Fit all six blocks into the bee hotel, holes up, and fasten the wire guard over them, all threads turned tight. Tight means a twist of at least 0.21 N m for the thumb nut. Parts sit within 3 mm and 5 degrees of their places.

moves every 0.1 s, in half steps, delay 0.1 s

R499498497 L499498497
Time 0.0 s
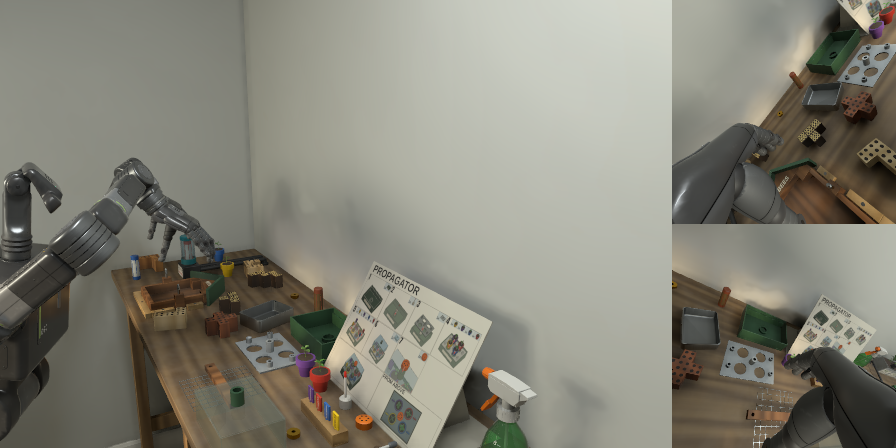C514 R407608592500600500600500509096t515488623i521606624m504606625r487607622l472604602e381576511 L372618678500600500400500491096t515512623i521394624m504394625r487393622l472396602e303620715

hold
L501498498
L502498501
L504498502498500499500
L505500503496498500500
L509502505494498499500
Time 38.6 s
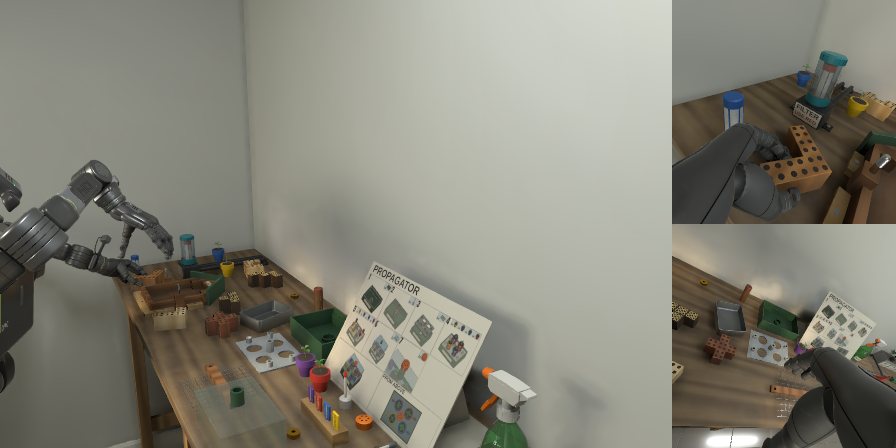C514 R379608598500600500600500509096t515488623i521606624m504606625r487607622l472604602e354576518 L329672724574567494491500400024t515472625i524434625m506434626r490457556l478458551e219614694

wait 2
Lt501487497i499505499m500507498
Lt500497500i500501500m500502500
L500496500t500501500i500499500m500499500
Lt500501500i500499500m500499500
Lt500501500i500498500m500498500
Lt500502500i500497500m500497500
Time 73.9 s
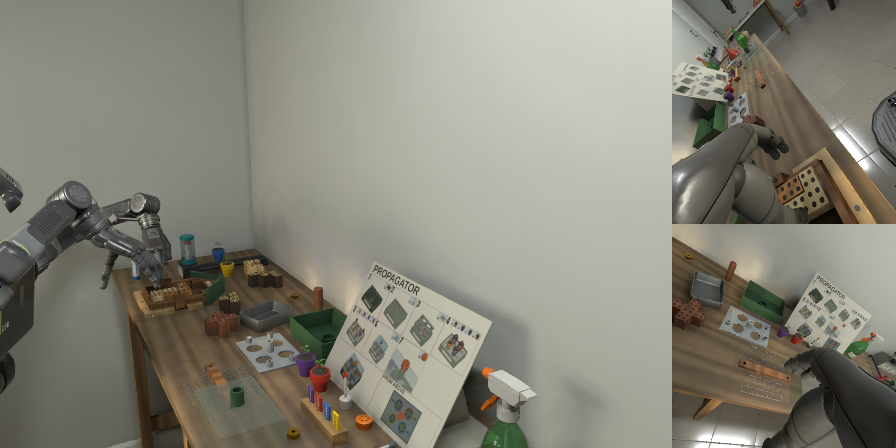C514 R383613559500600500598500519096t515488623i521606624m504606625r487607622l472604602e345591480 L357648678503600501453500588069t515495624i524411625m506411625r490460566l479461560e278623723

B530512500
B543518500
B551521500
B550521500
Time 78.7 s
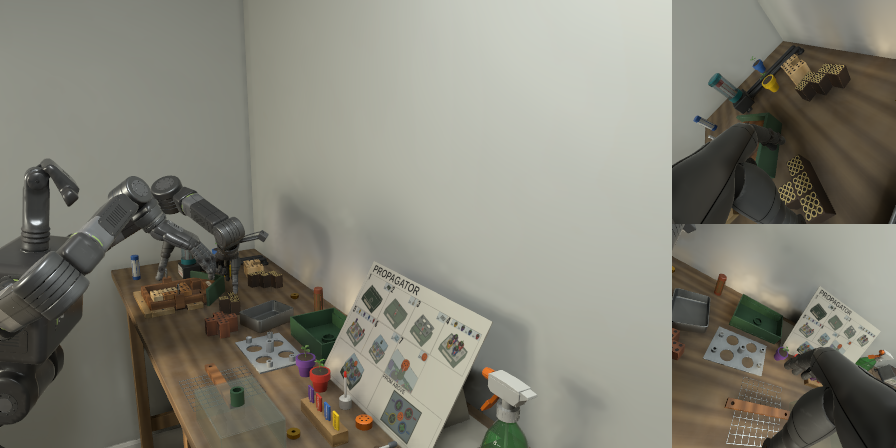C514 R411613572500600500598500519096t515488623i521606624m504606625r487607622l472604602e372590494 L418657675500600500530500405096t515511623i524395624m506394625r490460566l479461560e367591698

hold
hold
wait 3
L497508501
L497520501498500499500
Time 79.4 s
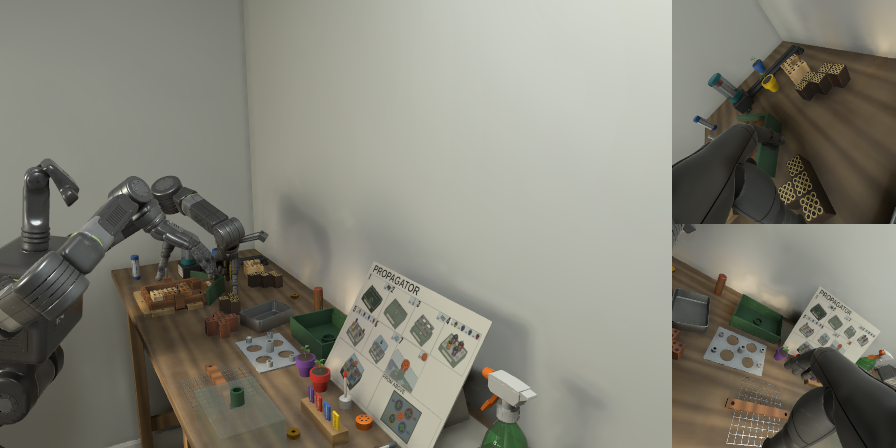C514 R411613572500600500598500519096t515488623i521606624m504606625r487607622l472604602e372590494 L418657675500600500530500405096t515511623i524395624m506394625r490460566l479461560e367591698

L497532501
L497536501
L497536501
L497532501t500494501i500506501m500503500
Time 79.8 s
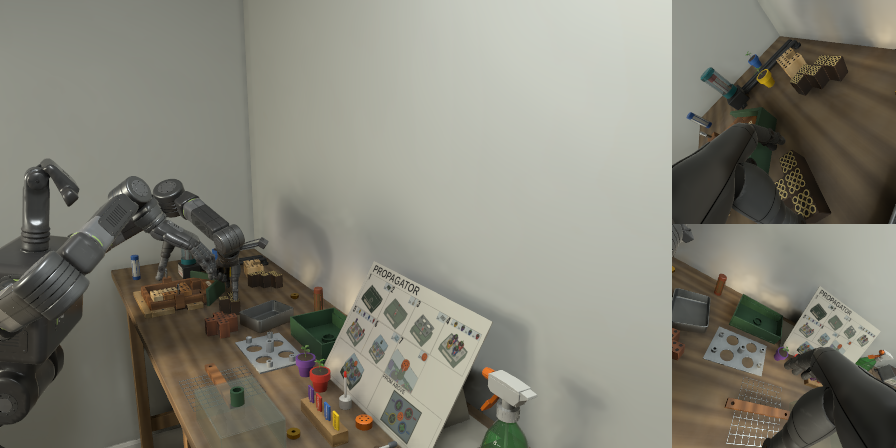C514 R411613573500600500598500519096t515488623i521606624m504606625r487607622l472604602e372590494 L418664675500600500530500405096t515511623i524395624m506394625r490460566l479461560e369594699

L498522499t500492501i500508501m500505500
L498514499t500493501m500505500
Lt500495500i500505500m500505500
Lt499500500i499500500m500505500
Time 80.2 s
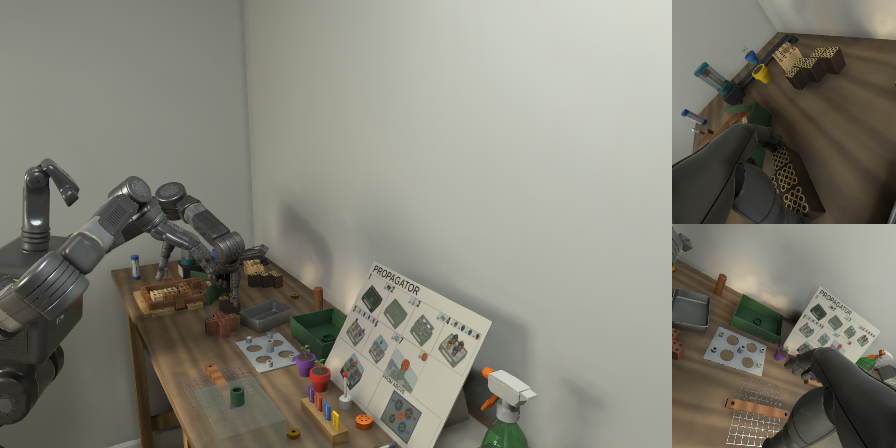C514 R411613572500600500598500519096t515488623i521606624m504606625r487607622l472604602e372590494 L418668675500600500530500405088t515504624i524402625m506400625r490460566l479461560e370596699

L499498502i500499500m500505500
Lm500505500
Lt501496501i500502500m500501500
L498498499t501490501i500505500m500502500r500500499l500500499
Lt501486502i500506501m500504500r500500497l501500497
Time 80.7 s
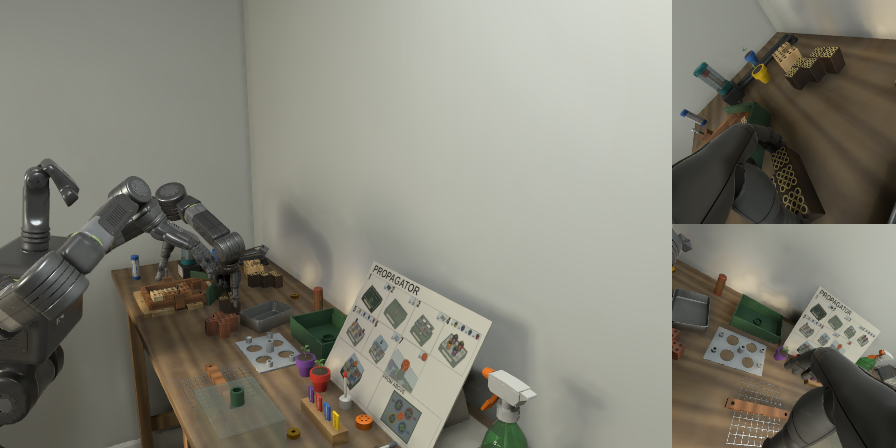C514 R411613572500600500598500519096t515488623i521606624m504606625r487607622l472604602e372590494 L418668675500600500530500405086t515504624i524403625m506403625r490460566l479461560e370596699

Lt500487501i500506501m500506500
Lt500487501i499508501m500507500r500500497l501499497
L497488501r500500497l501500498
L497468501r500500497l500500498
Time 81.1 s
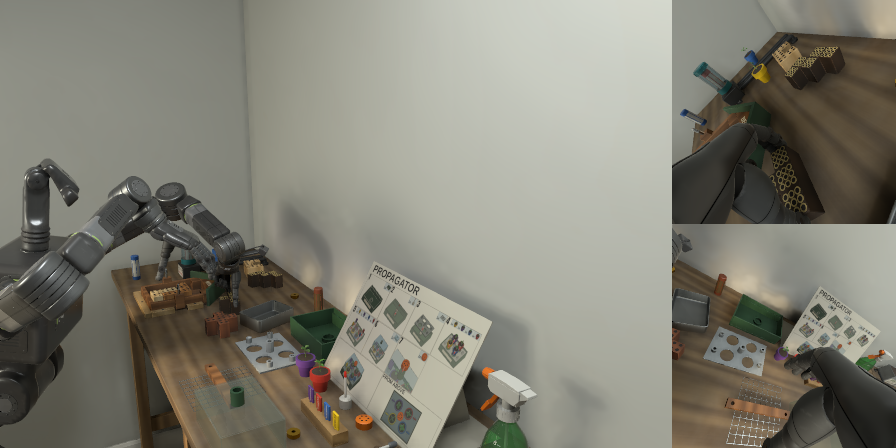C514 R411613572500600500598500519096t515488623i521606624m504606625r487607622l472604602e372590494 L418668675500600500530500405084t515503624i524403625m506403625r490460562l479460556e370596699

L495440502500508500500i500507501r500500497l500500498e482470504
L487418507500524500500e465456515
L476414512500548500500r500499497l500499498e446454532
L468430517500572500500e430466554
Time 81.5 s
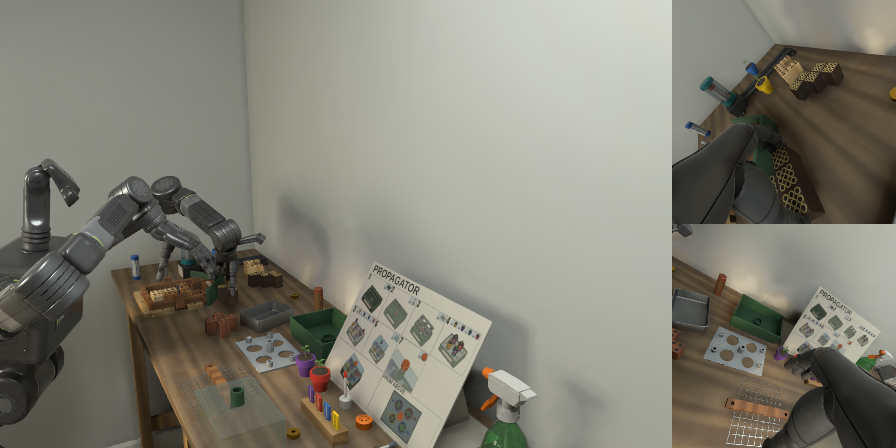C514 R411613572500600500598500519096t515488623i521606624m504606625r487607622l472604602e372591494 L416654676500600499515499401084t515503624i524404625m506403625r491460559l479460553e363589702

L465448520500588500500e418482568
L461460522500596500500r499499499l500499498e407502580
L458472523500598500500e400522585
L459478521500596500500e396540585
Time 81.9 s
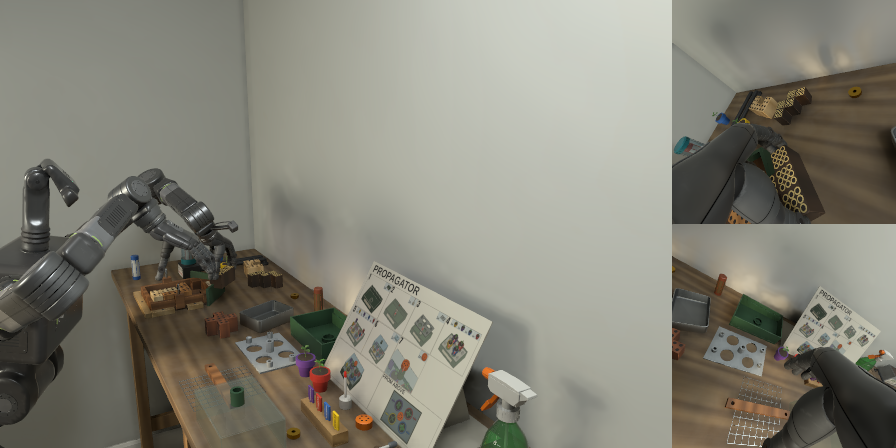C514 R411613572500600500598500519096t515488623i521606624m504606625r487607622l472604602e372591494 L410647679500600500463500407084t515503624i524404625m506403625r490459557l478459552e351587712

L459482521500596500500r500499499e391558580
L459486521500596500500e389574572
L459490521500596500500e389586563
L459492521502596501500e397590549
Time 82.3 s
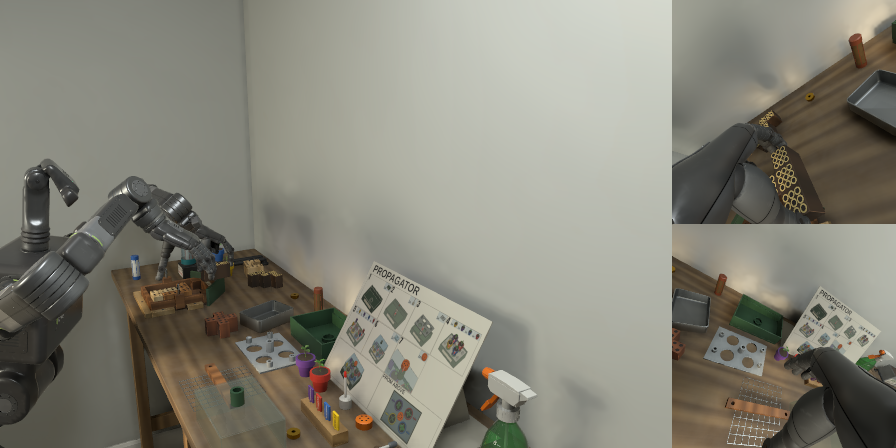C514 R411613573500600500598500519096t515488623i521606624m504606625r487607622l472604602e372591494 L403644684500600499415500448084t515503624i524404625m506403625r490458556l478458551e330597728

L459492521502598501500
L459496521500598500500
L458498523500596500500
L455500524500596500500
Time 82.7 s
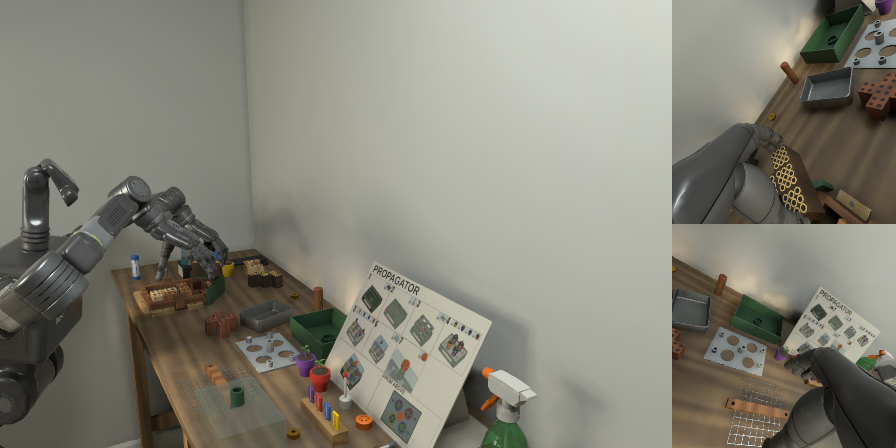C514 R411613573500600500598500519096t515488623i521606624m504606625r487607622l472604602e372591494 L394643689500600500402500517084t515503624i524404625m506403625r490458556l478458551e309618736

L453502525500598500500
L453506525500598500500
L455518524501592498500
L460528519501582498500
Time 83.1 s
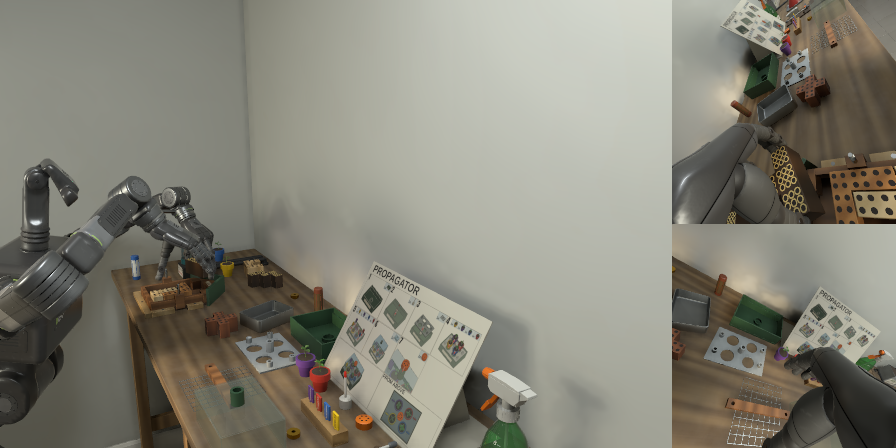C514 R410613573500600500598500519096t515488623i521606624m504606625r487607622l472604602e372591494 L385645694500600500431501572084t515503624i524404625m506403625r490458556l478458551e303625736

L472534514500558500500
L486534506502532501500
L493526501
hold
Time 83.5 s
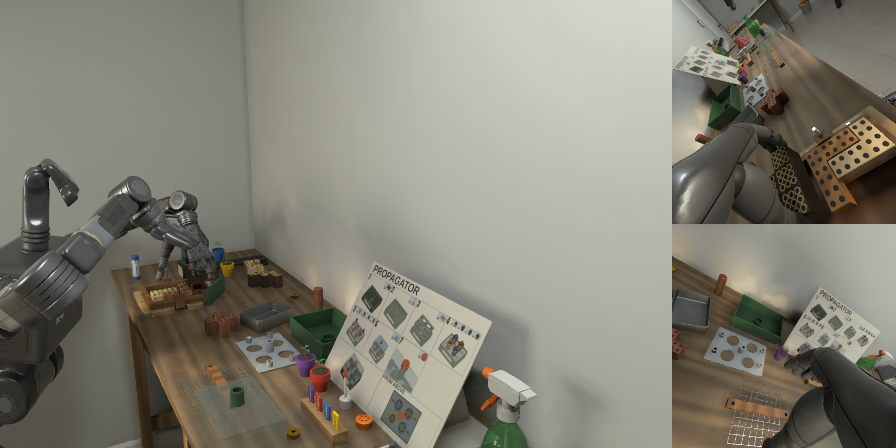C514 R411613573500600500598500519096t515488623i521606624m504606625r487607622l472604602e372591494 L382652696501600500453500588084t515503624i524404625m506403625r490458556l478458551e302626736

L499502497500500500500
hold
hold
hold
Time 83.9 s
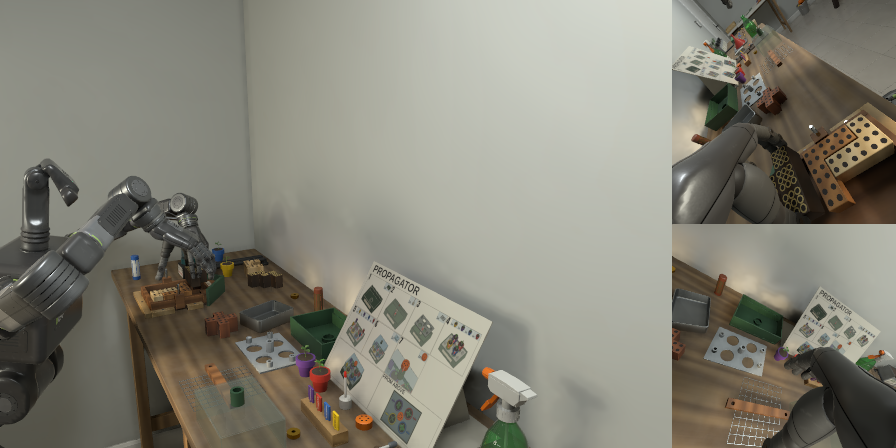C514 R411613573500600500598500519096t515488623i521606624m504606625r487607622l472604602e372591494 L382653696501600500453500588084t515503624i524404625m506403625r490458556l478458551e302626736

hold
hold
L499496497
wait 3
L500498500
L500502500
L500506500500498500500
L498510499
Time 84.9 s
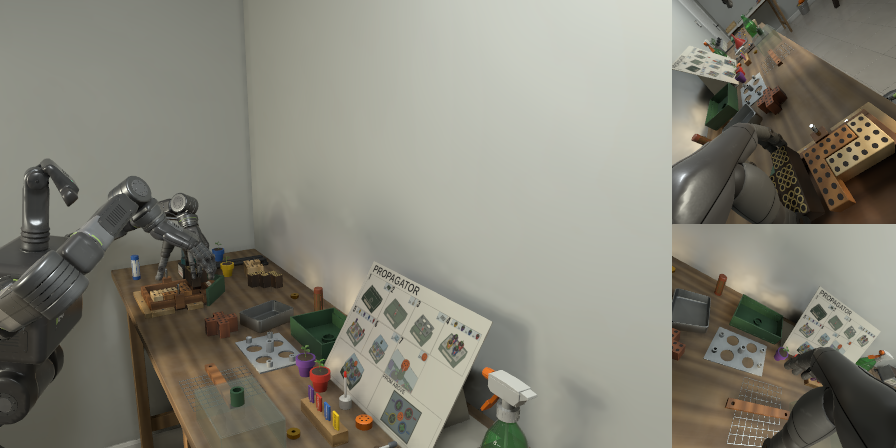C514 R411613573500600500598500519096t515488623i521606624m504606625r487607622l472604602e372591494 L382653696500600500453500588084t515503624i524404625m506403625r490458556l478458551e302626736

L498510499
L499510497
L497510496
L496510495
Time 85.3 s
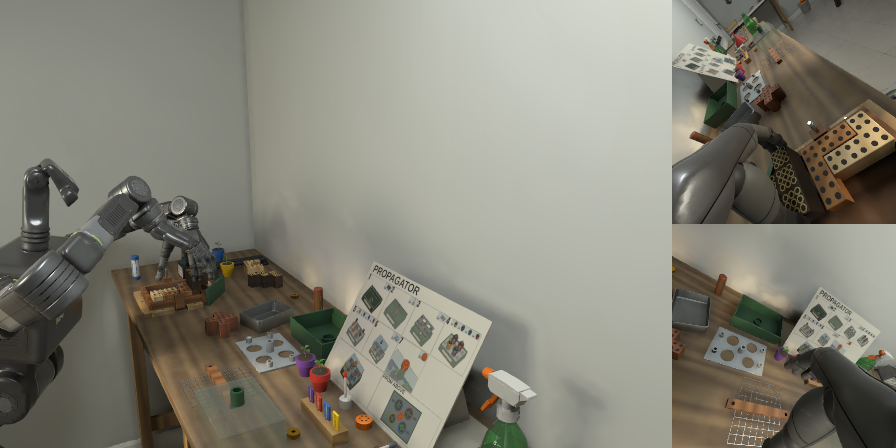C514 R410613573500600500598500519096t515488623i521606624m504606625r487607622l472604602e372591494 L382656696500600500452501588084t515503624i524404625m506403625r490458556l478458551e301627736

L496510495
L497508496
L499508497
L499510497
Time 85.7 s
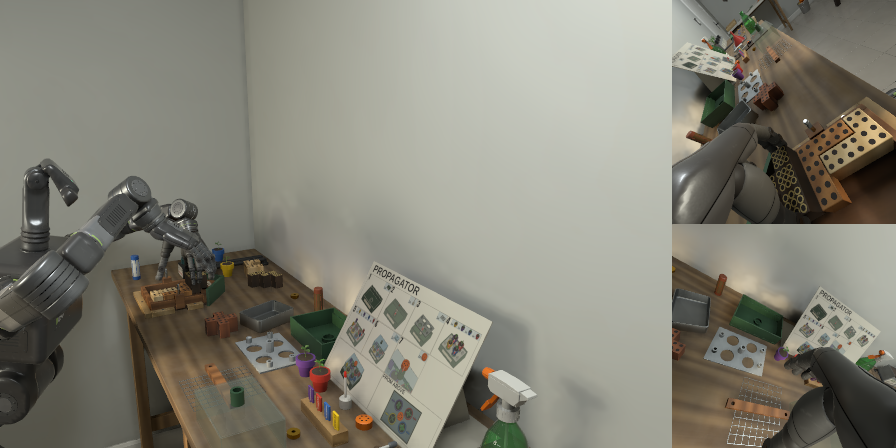C514 R410613573500600500598500519096t515488623i521606624m504606625r487607622l472604602e372591494 L381658696501600500452500588084t515503624i524404625m506403625r490458556l478458551e300628736

L499510497
L498510499
L498510499
L499510497
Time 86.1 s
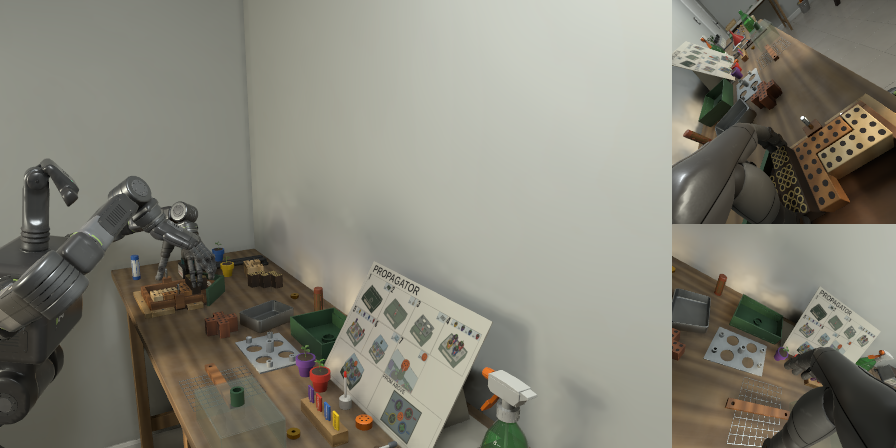C514 R410613573500600500598500519096t515488623i521606624m504606625r487607622l472604602e372591494 L381660696500600500452500588084t515503624i524404625m506403625r490458556l478458551e300628736

L500510496
L500508496
L499510497
L501510498
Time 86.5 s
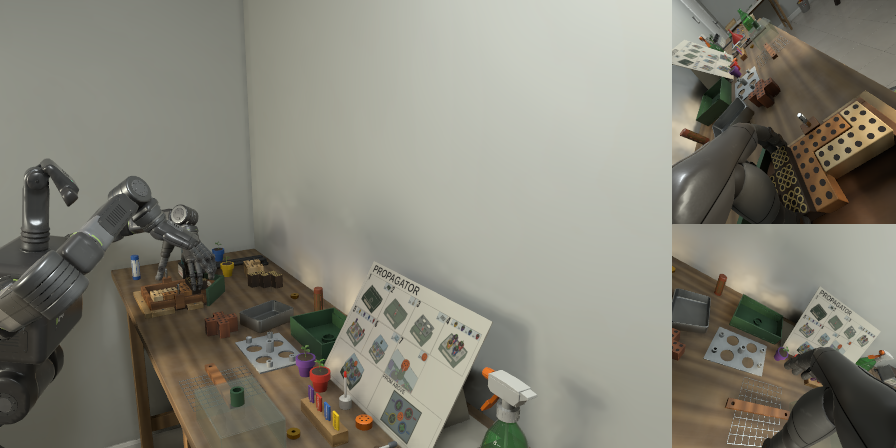C514 R410613573500600500598500519096t515488623i521606624m504606625r487607622l472604602e372591494 L382663696500600500452500588084t515503624i524404625m506403625r490458556l478458551e299628736

L501510498
L501508498
L499508497
L499508497
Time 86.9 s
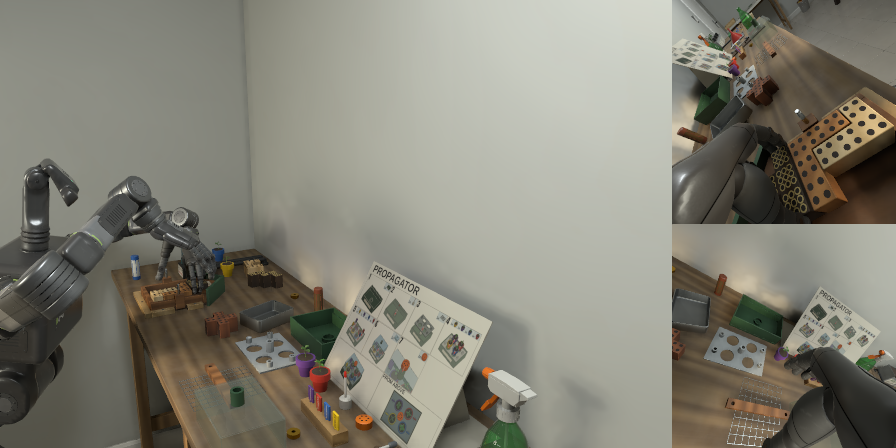C514 R411613573500600500598500519096t515488623i521606624m504606625r487607622l472604602e372591494 L382665696501600500452500588084t515503624i524404625m506403625r490458556l478458551e299628736

hold
hold
hold
L499496497t501494501i499503501m500503500
Lt500499500i500500501m500500501
